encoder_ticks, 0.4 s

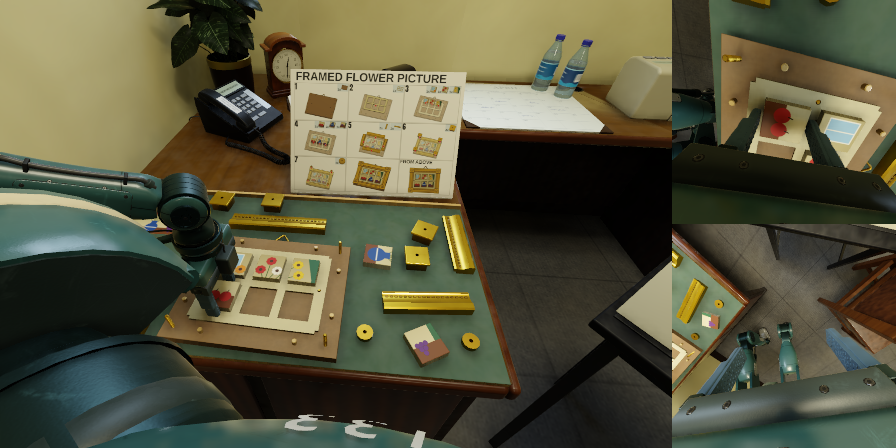R joints 116 50 -93 116 -67 97 -112, 373 -185 1047, 0 0 -100, 0 -100 0, 110. L joints 66 104 -96 131 74 -64 150, 239 417 792, 0 0 -100, 87 50 0, 62. Torso joints 340. Base. Head 37 43. Camera 95 50 1273, 58 44 -68, 61 -80 0
3369,2613,988,3373,1282,3156,772,110,2796,3230,956,3537,2889,1315,3757,62,340,0,0,2048,2472,2537

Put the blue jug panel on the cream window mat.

3369,2613,988,3373,1282,3156,772,110,2819,3268,1015,3568,2945,1254,3734,62,340,0,0,2048,2470,2537
